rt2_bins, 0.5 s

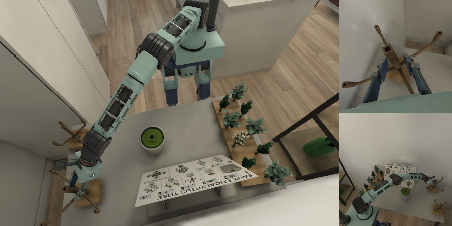R 614 -639 153, 34 -61 -72, -87 -50 0, 47. Base. Camera 756 -263 843, -51 8 -86, 21 98 -3

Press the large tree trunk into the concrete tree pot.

0 128 128 128 127 128 128 242 128 128 128
